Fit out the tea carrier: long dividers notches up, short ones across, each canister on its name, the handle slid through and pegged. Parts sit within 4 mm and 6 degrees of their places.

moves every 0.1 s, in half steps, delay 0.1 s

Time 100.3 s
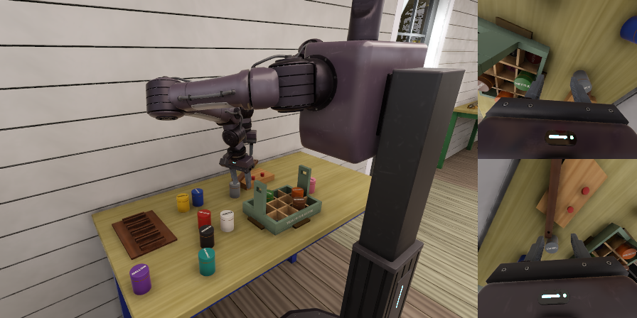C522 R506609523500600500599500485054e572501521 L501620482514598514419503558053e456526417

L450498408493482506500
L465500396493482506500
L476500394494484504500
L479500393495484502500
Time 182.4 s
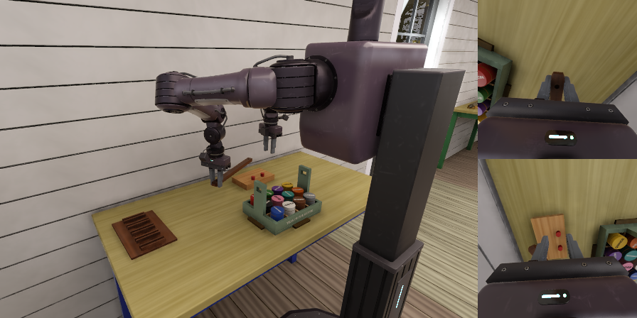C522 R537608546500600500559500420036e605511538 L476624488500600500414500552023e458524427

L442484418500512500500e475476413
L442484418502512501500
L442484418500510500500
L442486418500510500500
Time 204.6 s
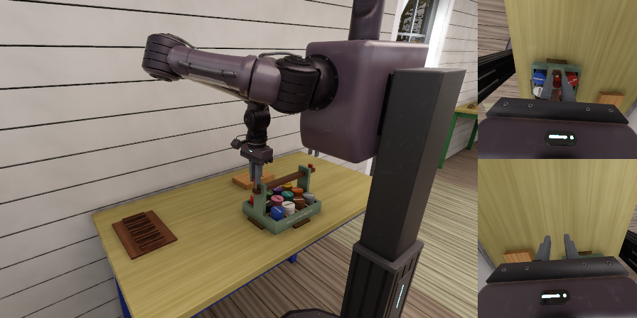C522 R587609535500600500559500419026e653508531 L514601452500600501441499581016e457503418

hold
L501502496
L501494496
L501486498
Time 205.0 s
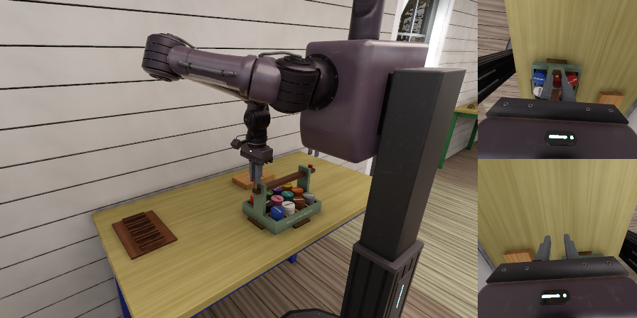C522 R586609535500600500559500419026e653508531 L514601452500600500441500581016e456503418

L501482498
L501488498
hold
hold
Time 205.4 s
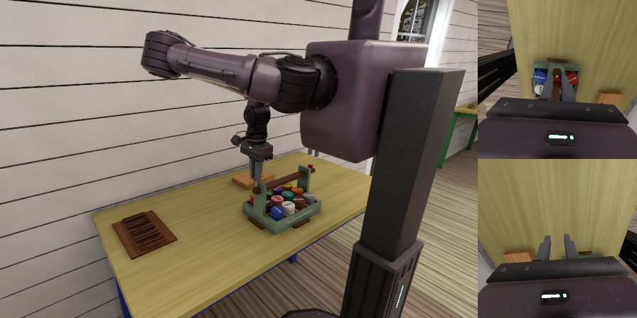C522 R586608535500600500559500419026e653508531 L514598452500600500441500581016e456501417

hold
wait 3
L501506496
L501512496
L501516496
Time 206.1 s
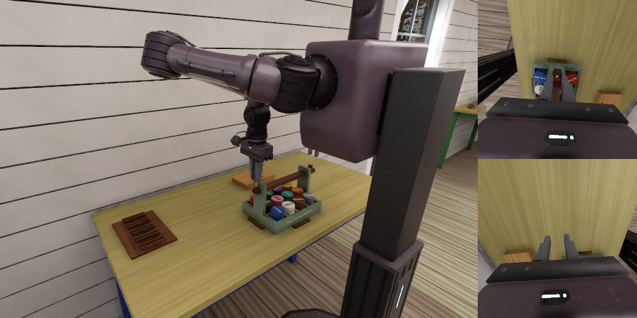C522 R586609535500600500559500419026e653508531 L514599452500600500441500581016e456501417

L501514498
L501512498
L501512498
hold
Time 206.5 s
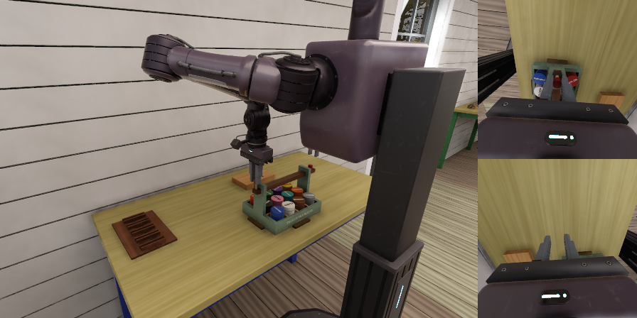C522 R586608535500600500559500419026e653508531 L514601452500600500441500581016e456503418

hold
hold
L503502499
L501494498
L501486498
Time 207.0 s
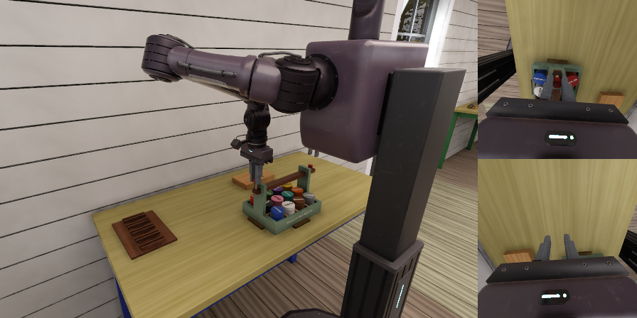C522 R586609535500600500559500419026e653508531 L514601452500600500441500581016e456503418

L501482496
L501488496
hold
hold
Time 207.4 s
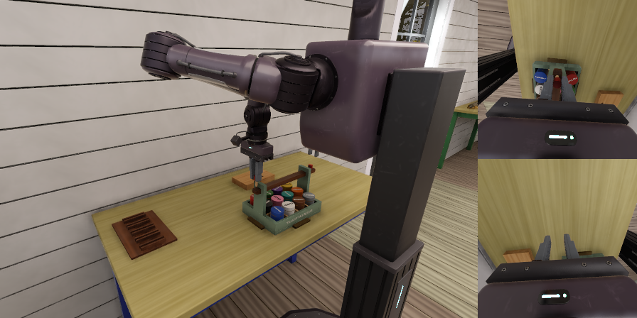C522 R586608535500600500559500419026e653508531 L514598452500600500441500581016e456501417

hold
hold
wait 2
L501500498495500507500
L501500498491500513500
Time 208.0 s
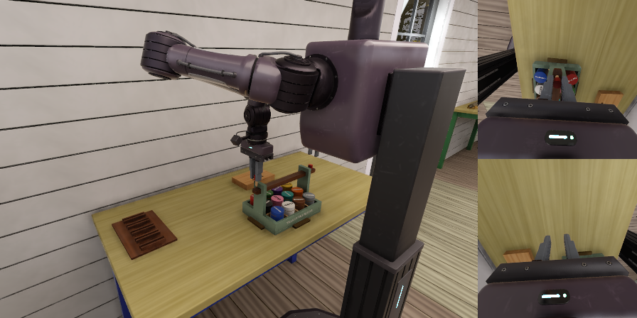C522 R586608535500600500559500419026e653508531 L514598452500600500441500581016e456501417

L502498501487500518500e542468580
L502496501485500522500e556452588
L501494498484500526500e568454590
L501494498482500525500e575460584
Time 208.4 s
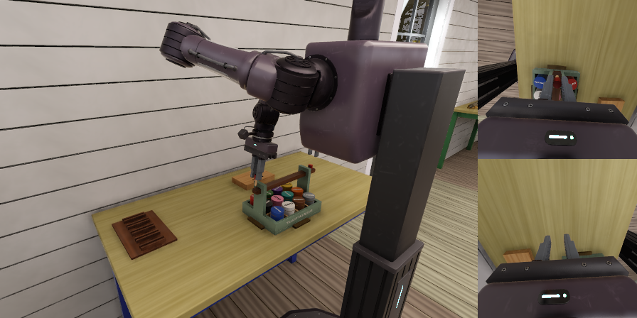C522 R586609535500600500559500419026e653508531 L515597452485598489441500581016e464495433

L501496498482500523500e577464573
L501496498485500522500e576468559
L501496498489500517500e560474540
L501496498494500510500
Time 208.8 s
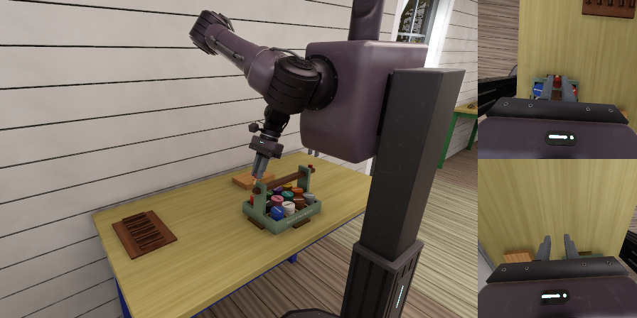C522 R586609535500600500559500419026e653508531 L515596452468592477441500581016e481487450

L499500497496500505500
hold
Le502496501
hold
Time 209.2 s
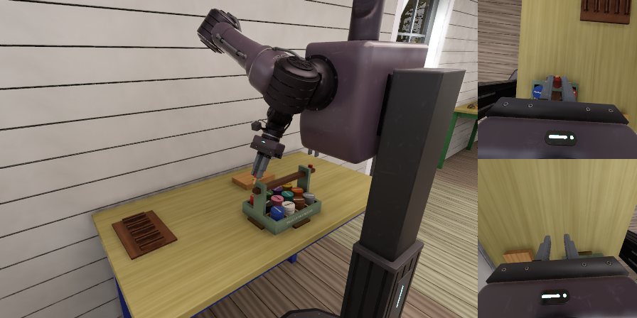C522 R586609535500600500559500419026e653508531 L515596452465590474441500581016e486486453

hold
hold
L501500498
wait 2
L499502497496500505500e519498512
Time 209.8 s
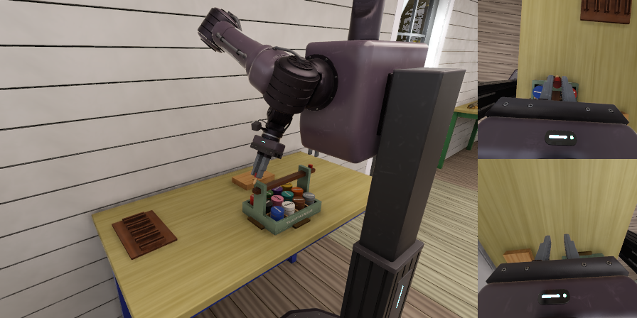C522 R586609535500600500559500419026e653508531 L515596452465590474441500581016e486485453

L499504497491500512500e546494526
L501504496488500519500e569494537
L500504496484500524500e585498541
L499504497482500525500
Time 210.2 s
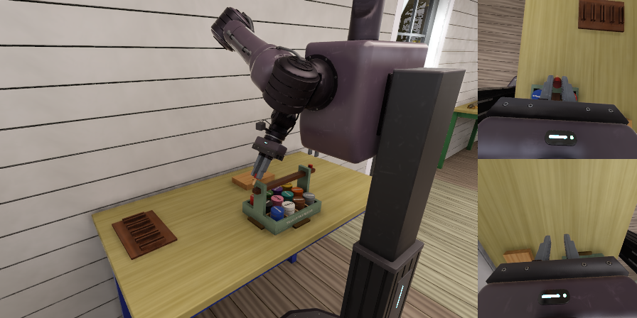C522 R586609535500600500559500419026e653508531 L514597452456584468441500581016e495484458

L499504497482500525500
L499504497485500522500e556538532
L499502497490500515500
hold
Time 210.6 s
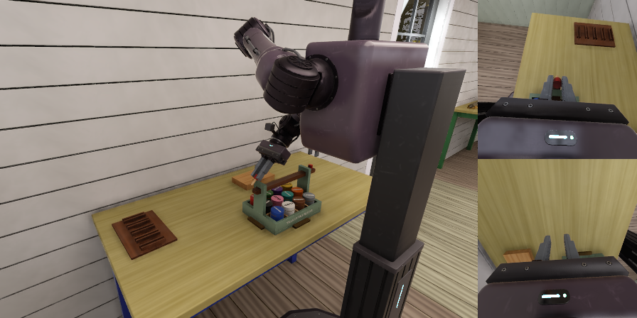C522 R587609535500600500559500419026e653508531 L514597452442570458441500581016e511490467

hold
hold
hold
hold
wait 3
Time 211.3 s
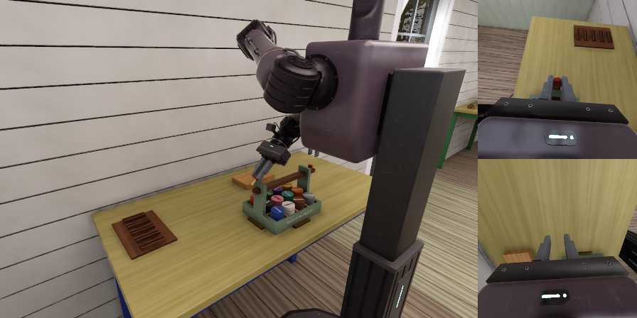C522 R587609535500600500559500419026e653508531 L514597452442569457441500581016e513491468

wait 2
R491490473500500500504 L499502497505500493500
R484480447 L499504497509500487500e470476484
R474472428 L498504495514500480500
R472468416 L500504496518500475500
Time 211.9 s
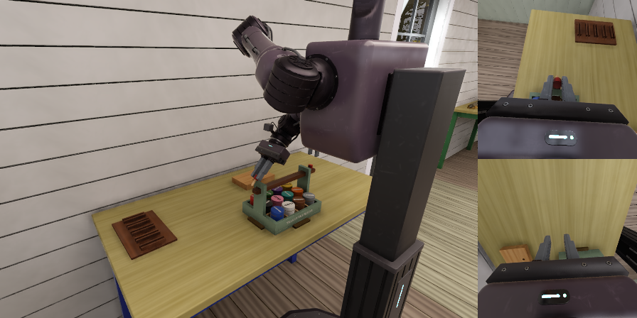C522 R584606528499600500559500419030e652508531 L514598452446575461441500581016e509489466

R471468409 L501504498522500472500
R471470409 L499502497522500472500
R469478409e426474521 L501502498520500469500
R472488412500498500500 L501502498520500469500
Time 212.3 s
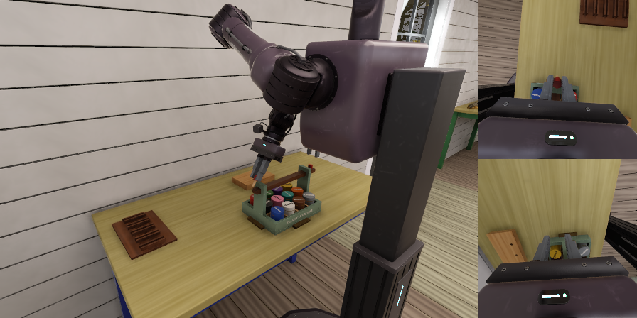C522 R578599508499600500559500419030e643504535 L514598452464589474441500581016e494483457

R478504429 L501502498520500471500
R486516452 L501500498520500471500
R494512476 L503498499522500472500e423510410
R499504491 L503498499522500472500e422528401
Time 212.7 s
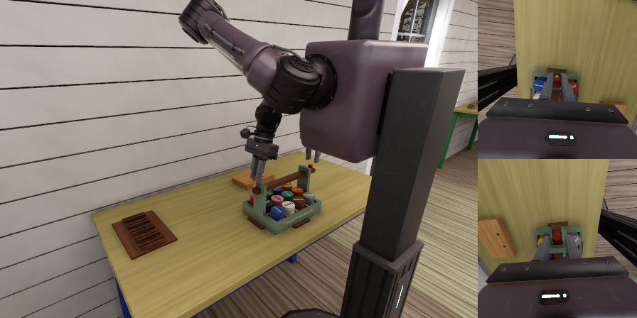C522 R574600495500600500560500420030e626502538 L514598452485598489441500581016e477480440

L504498500519500473500e422546395
L504500500516500474500e428570393
L504500500513500482500e439594408
L500500500508500490500e458596432
